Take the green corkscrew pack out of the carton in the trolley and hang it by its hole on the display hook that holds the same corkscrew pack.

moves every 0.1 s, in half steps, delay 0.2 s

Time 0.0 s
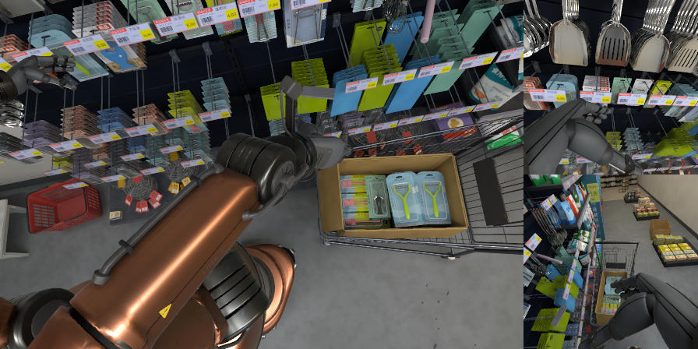C572 R511619305491567573588539474081t513490603i518589604m503590605r489590602e451556216 L379629352577561518540475412081t513510603i518411604m503411605r489410602e353562252

hold
R517512507496496502500 L494500494
R543530517490490507500 L481500487
R566550525487486511500 L471498482
R580564529487484513500 L466498476
R582572528491484509500 L458500473
R578578525494484504500 L450500467
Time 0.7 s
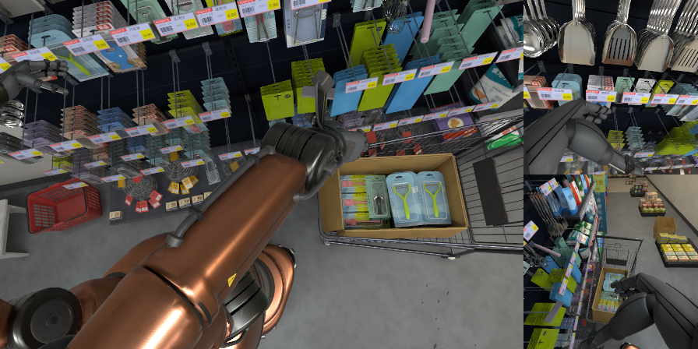C572 R520627309481572567588543479081t513490603i518589604m503590605r489590602e464552223 L374629349577561518540475412081t513510603i518411604m503411605r489410602e352561250

R570582521496486502500 L445500466
R566586519496486500500 L445500466
R565586516498488496500 L452500469
R565588516498490494500 L456498473
R561590514497490492500 L462498477
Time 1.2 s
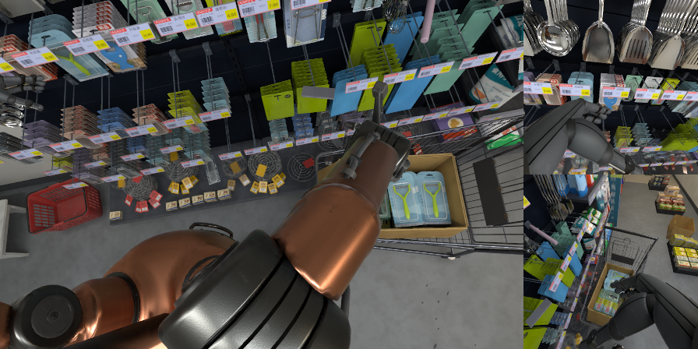C572 R540650315468574559588546490081t513490603i518589604m503590605r489590602e494554241 L360629340577561518540475412081t513510603i518411604m503411605r489410602e350561244

R559594510497492490500 L462500479
R557594508497494490500 L466500478
R553594510497494488500e571564545 L471500480
R553594510497494484500e563568546 L477500484
R551596509495494482500e552572551 L481500487
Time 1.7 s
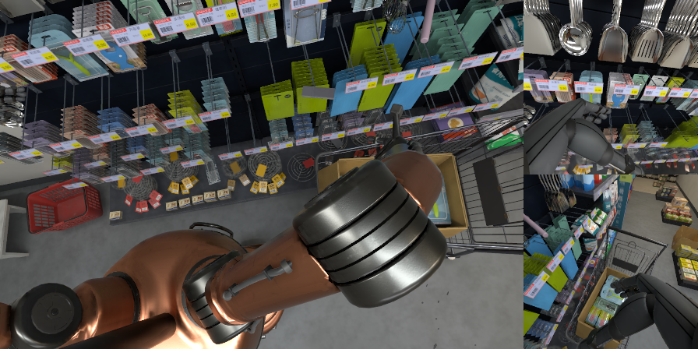C572 R556675319469578555592539496081t513490603i518589604m503590605r489590602e516567257 L350629334577561518540475412081t513510603i518411604m503411605r489410602e348560240

R545596511495494482500e542576557 L487500493
R543596511493496482500e534580560
R541596509493498480500
R541598507492498478500
R536590505492498478500 L500498498
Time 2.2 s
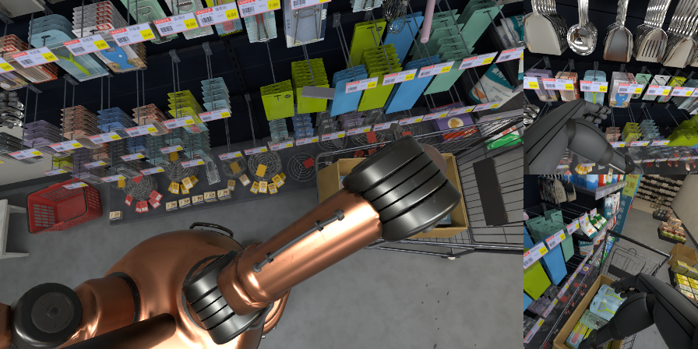C572 R570702321479585549597524499081t513490603i518589604m503590605r489590602e530588271 L347629332577561518540475412081t513510603i518411604m503411605r489410602e348560239

R530582504492498478500
R524570504493500480500
R520560503495500482500
R516546501497500486500
R512536501497500490500
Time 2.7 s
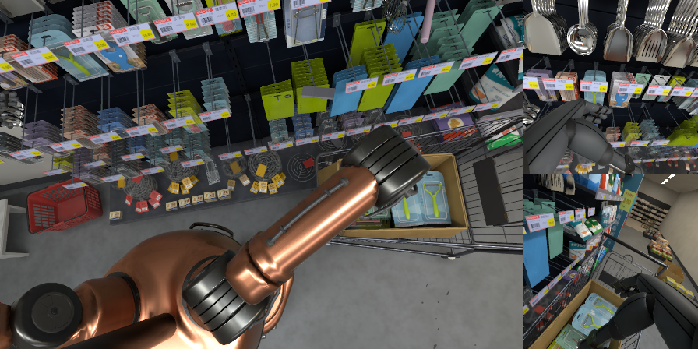C572 R579725323495590542600505500081t513490603i518589604m503590605r489590602e533611285 L347629332577561518540475412081t513510603i518411604m503411605r489410602e348560239

R508522499497500492500
hold
hold
hold
hold
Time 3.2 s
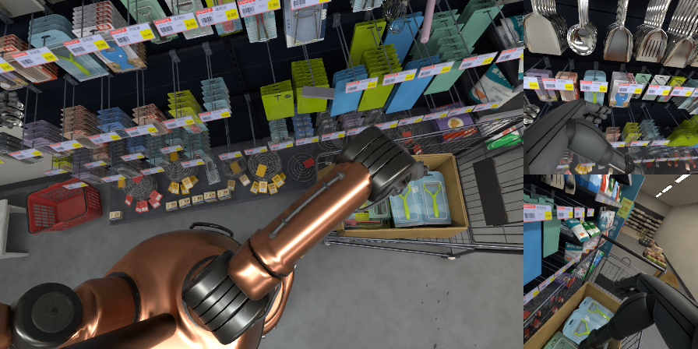C572 R582732323502591541600498500081t513490603i518589604m503590605r489590602e532621289 L347629332577561518540475412081t513510603i518411604m503411605r489410602e348560239

R500500500 L500500500
R500504500 L500504500
R500510500e498510502 L500510500e500510500
R500514500e498516500 L500516500e502518500
R500522500e500522500 L500522500e502524498
R500526500e500528500 L500526500e500530498
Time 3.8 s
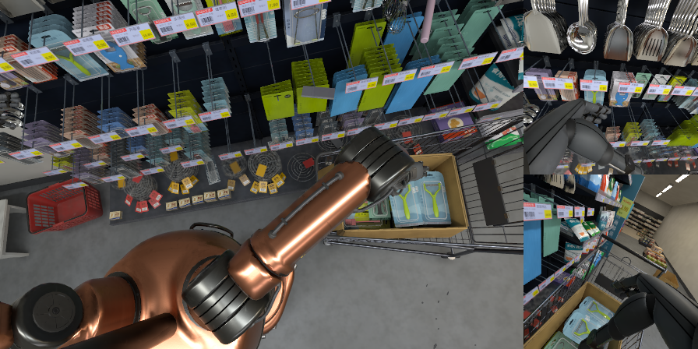C572 R582734323502591541600498500081t513490603i518589604m503590605r489590602e532622289 L347631332577561518540475412081t513510603i518411604m503411605r489410602e348561239

R500534498e500534500 L500534498e500536498
R500540500e500540500 L500540498e500540500
R500546500e500546500 L500546500e500542502
R500552500e502550500 L500552500e498544504
R500546500e500546500 L500546500e498542502
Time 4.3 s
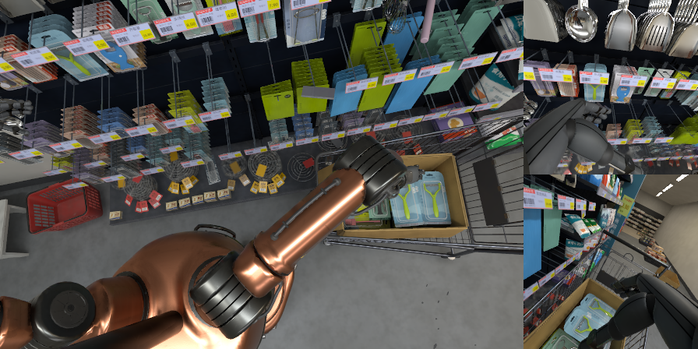C572 R582743323502591541600498500081t513490603i518589604m503590605r489590602e532630289 L347640332577561518540475412081t513510603i518411604m503411605r489410602e348570239

R500542500e500542500 L500542500e498542500
R500540498e500540500 L500540498e500540500
R500540498e500540500 L500540498e500540500
R498540500e500540500 L500538500e500540500
R498540500e500540500 L498540500e500540500
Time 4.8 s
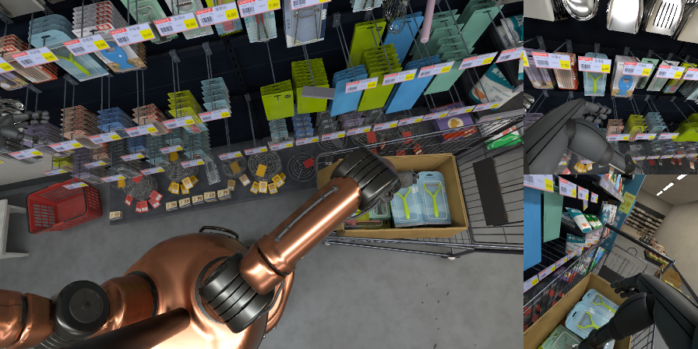C572 R582756323502591541600498500081t513490603i518589604m503590605r489590602e532643289 L347653332577561518540475412081t513510603i518411604m503411605r489410602e348582240

R500538498e500538500 L500540500e500540500
R500540500e500540500 L500540500e500540500
R500540500e500540500 L500538498e502540500
R500538500e500538500 L500538498e502540498
R500540500e500540500 L500540500e500540500
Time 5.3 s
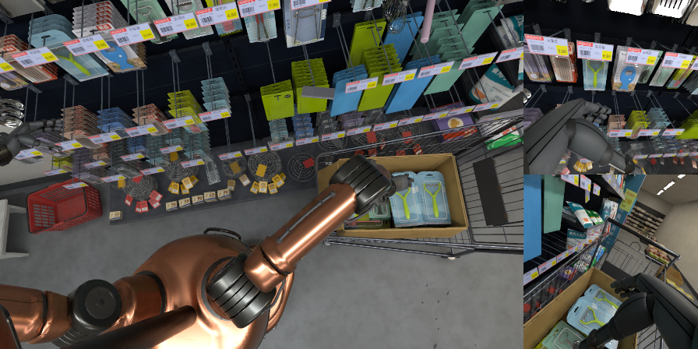C572 R582767323502591541600498500081t513490603i518589604m503590605r489590602e532654289 L347664332577561518540475412081t513510603i518411604m503411605r489410602e347593240

R500540500e500540500 L500540500e500540500
R500538498e500540500 L500540500e500540500
R500538500e500538500 L500538500e500540498
R500538500e500540500 L500538498e500540498
R500542500e500542500 L500542498e500540500
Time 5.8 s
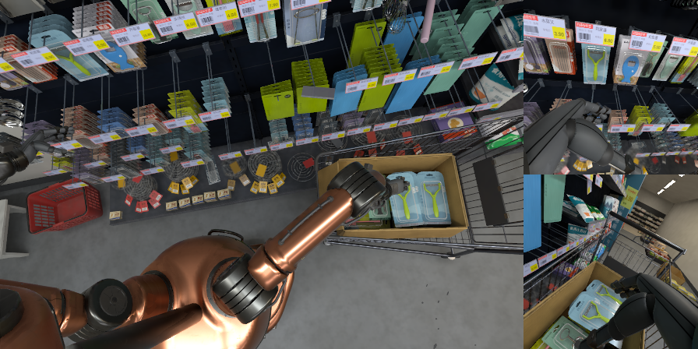C572 R582778323502591541600498500081t513490603i518589604m503590605r489590602e532665289 L347675332577561518540475412081t513510603i518411604m503411605r489410602e348604240

R500542500e500542500 L500542500e500540502
R500540500e500540500 L500540500e500540500
R500538498e500538500 L500538500e500540498
R500538498e500538500 L500538498e500540498
R500536500e500538500 L500536498e502540500
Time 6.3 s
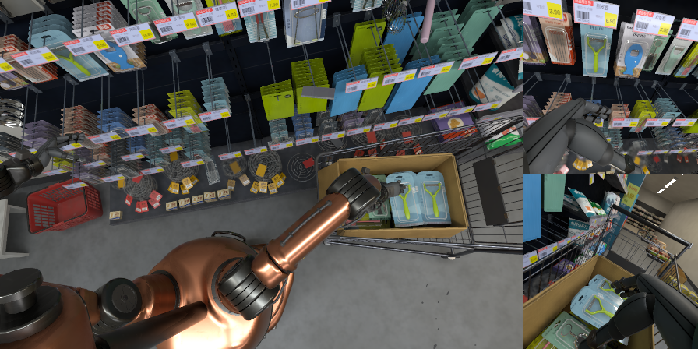C572 R582789323502591541600498500081t513490603i518589604m503590605r489590602e532677289 L347686332577561518540475412081t513510603i518411604m503411605r489410602e348615240

R500540500e500540500 L500540500e500540500
R500540500e500540500 L500540500e500540500
R500540500e500540500 L500540500e500540500
R500538500e500538500 L500538500e500540500
R500540500e500540500 L500540500e500540500
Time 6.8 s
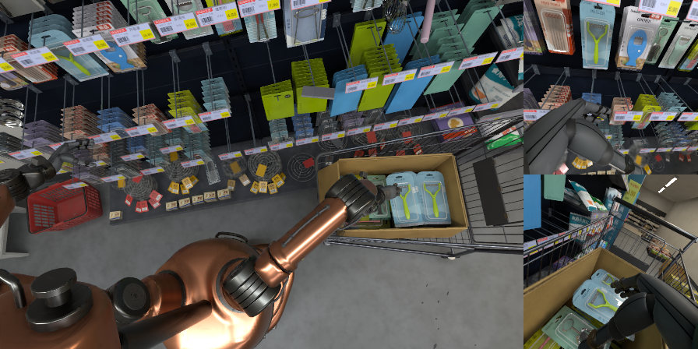C572 R582800323502591541600498500081t513490603i518589604m503590605r489590602e532688289 L347697332577561518540475412081t513510603i518411604m503411605r489410602e348626240

R500540500e500540500 L500540500e500540500
R500540500e500540500 L500540500e500540500
R500538498e500538500 L498538498e500540498
R500538498e500538500 L500538498e500540500
R500540500e500540500 L500540500e500540500
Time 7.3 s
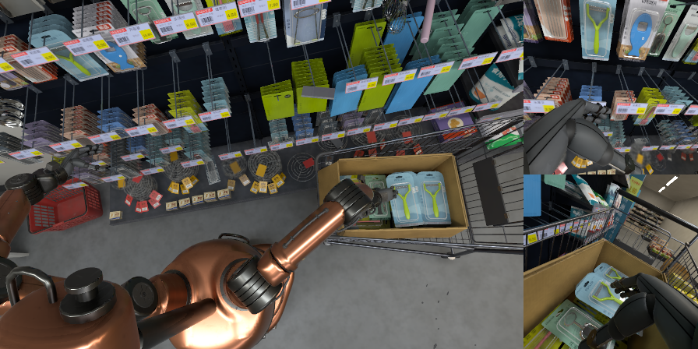C572 R582811323502591541600498500081t513490603i518589604m503590605r489590602e532699289 L347708332577561518540475412081t513510603i518411604m503411605r489410602e348637240

R500538500e500540500 L500538500e500540500
R500538500e500538500 L500538500e500540500
R500538500e500540500 L500540500e500540500
R500540500e500540500 L500540500e500540500
R500538500e500538500 L500538498e502540498
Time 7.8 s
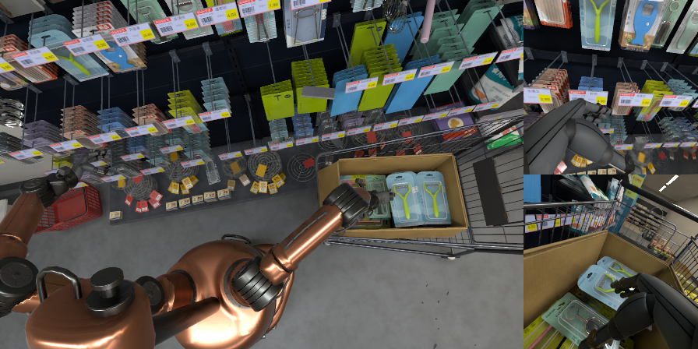C572 R582822323502591541600498500081t513490603i518589604m503590605r489590602e532709289 L347719332577561518540475412081t513510603i518411604m503411605r489410602e348648240

R500532500e498532500 L500530498e504538496
R500526500e498526500 L500524500e504534496
R500516500e500518500 L500518500e502524498
R500510500 L500512500e500514500
R500506500
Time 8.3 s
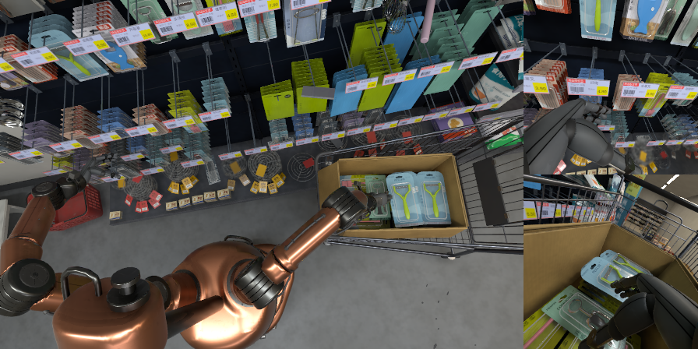C572 R582831323502591541600498500081t513490603i518589604m503590605r489590602e532719289 L347728332577561518540475412081t513510603i518411604m503411605r489410602e348659239

L500502500
hold
hold
hold
R500518502t500501500i500499500r500496500
R502538504t500510503i500495502m500497501
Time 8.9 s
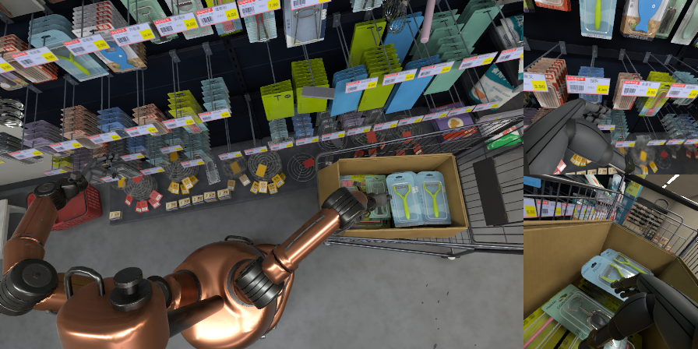C572 R582832323502591541600498500081t513490603i518589604m503590605r489590602e532721289 L347729332577561518540475412081t513510603i518411604m503411605r489410602e348660239

R504548506t500504501i500497501m500496500
R504548506500500498500m500496500
R502546504
R502542504
R506538504500500498500t500499500
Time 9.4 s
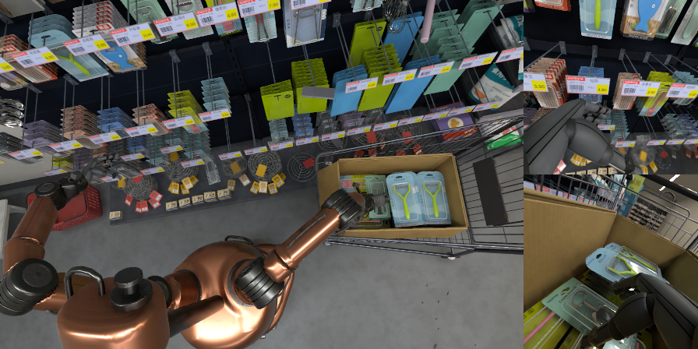C572 R583843324502591540600498500079t513495605i518586605m503586605r490586602e532730290 L347729332577561518540475412081t513510603i518411604m503411605r489410602e348660239

R510534503
R516526503500500498500
R524516502502500496500
R526510500502500496500
R524510498500500496500
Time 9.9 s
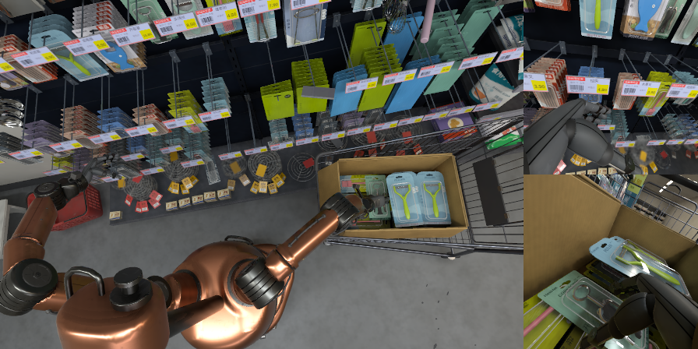C572 R586852325504591540600496500080t512493604i518586605m503585605r490586602e532742290 L347729332577561518540475412081t513510603i518411604m503411605r489410602e348660239

R516512499
R508516499
R504516500
R502514500
R500508500
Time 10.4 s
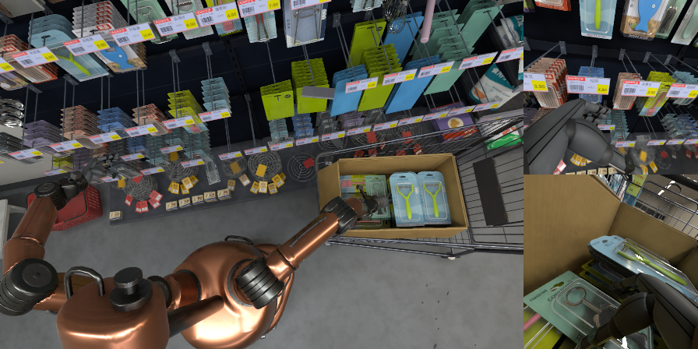C572 R590855325506591540600494500080t512493604i518586605m503585605r490586602e532748288 L347729332577561518540475412081t513510603i518411604m503411605r489410602e348660239

hold
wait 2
R500504500
R500510500
R500512498
R500510498
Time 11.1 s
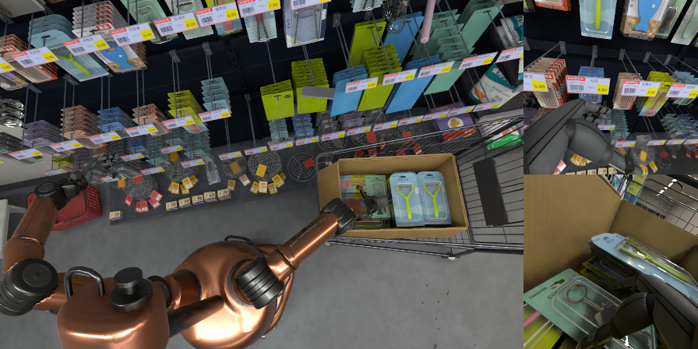C572 R591857325506591541600494500080t512493604i518586605m503585605r490586602e531751288 L347729332577561518540475412081t513510603i518411604m503411605r489410602e348660239

R500508500
R500510500
R500510500
R500498500
hold
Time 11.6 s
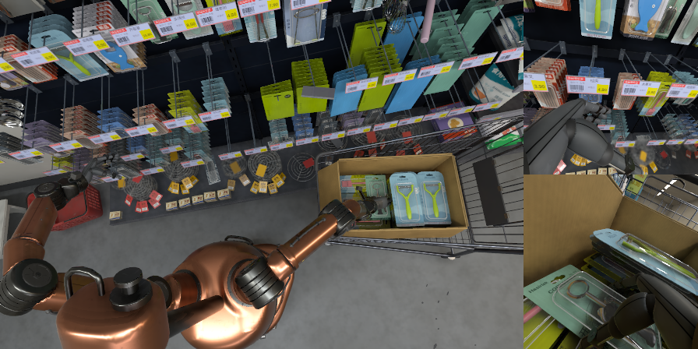C572 R591860325506591541600493500080t513493604i518586605m503585605r490586602e531754287 L347729332577561518540475412081t513510603i518411604m503411605r489410602e348660239

hold
hold
hold
hold
R500498500t500505500i500496500m500495500r500495500
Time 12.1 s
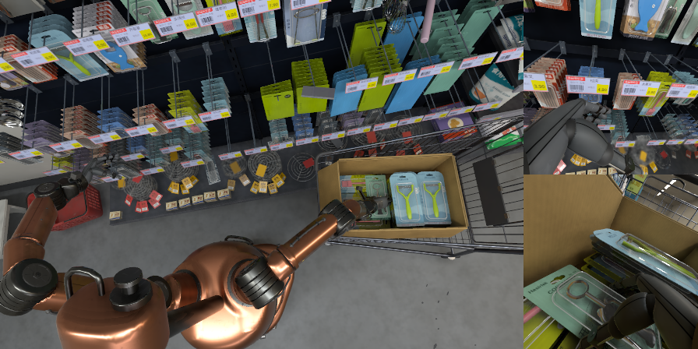C572 R591860325506591540600493500080t513493604i518586605m503585605r490586602e531754287 L347729332577561518540475412081t513510603i518411604m503411605r489410602e348660239

R500494500
Rt500505500i500496500r500495500
Rt500504500i500496500m500495500r500495500
Rt500505500i500496500m500495500r500495500
Ri500496500m500495500r500495500
Rt500504500i500496500m500495500r500495500
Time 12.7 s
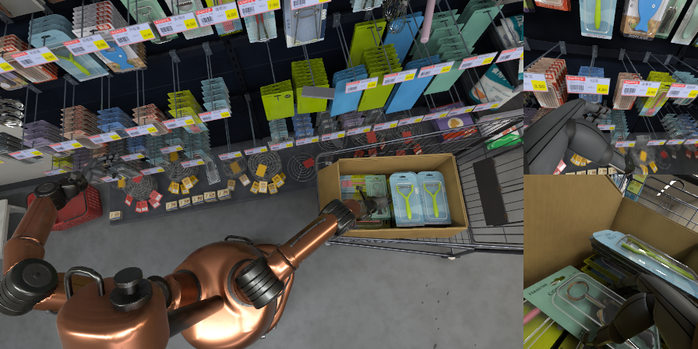C572 R591859325506591541600494500068t513499605i518580606m503579605r490579602e531753287 L347729332577561518540475412081t513510603i518411604m503411605r489410602e348660239

Rt500505500i500496500m500495500r500495500
Ri500496500m500501500r500495500
Rt499500500i500501500r500499500
Rt500506500i500498500m500498499r500499500
Rt500514500i500494500m500495499r500498500
Rt501519499i500490500m500493499
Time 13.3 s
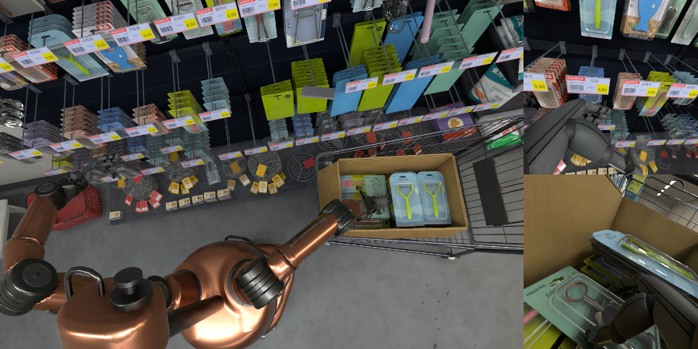C572 R591859325506591540600494500058t513504605i518575605m503574605r490574602e531753287 L347729332577561518540475412081t513510603i518411604m503411605r489410602e348660239

Rm500495500r500497500
Rt500518499i500490500m500493500
hold
R500498498r500496500
R500492498
R498486500
R494478502
R490474501
R482472499
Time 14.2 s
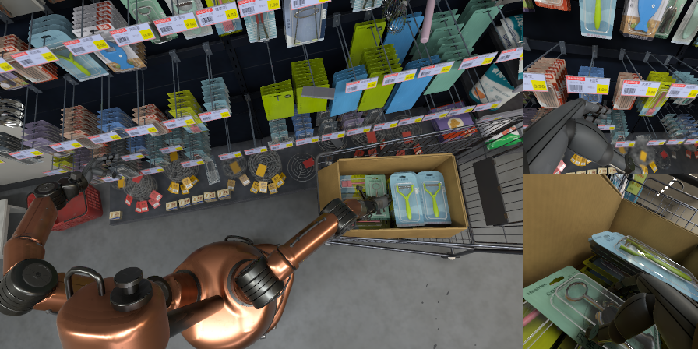C572 R590857325506591541600494500056t513505605i518574605m503573605r489573602e531751288 L347729332577561518540475412081t513510603i518411604m503411605r489410602e348660239

R478468500
R480460499
R486452499
R492448499
R498448500
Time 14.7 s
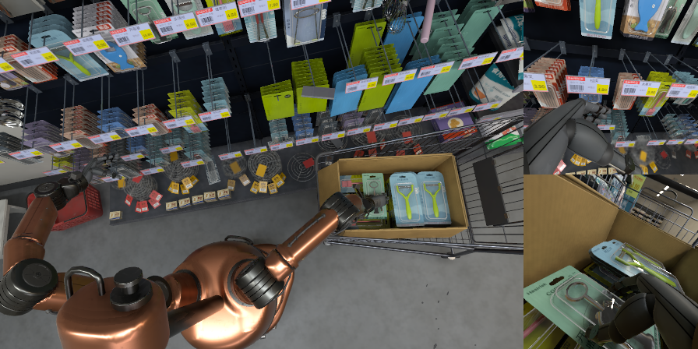C572 R586848325506591541600493500056t513505605i518574605m503573605r489573602e531741290 L347729332577561518540475412081t513510603i518411604m503411605r489410602e348660239

R500452500
R500456500
R500458500
R500462500
R500478500
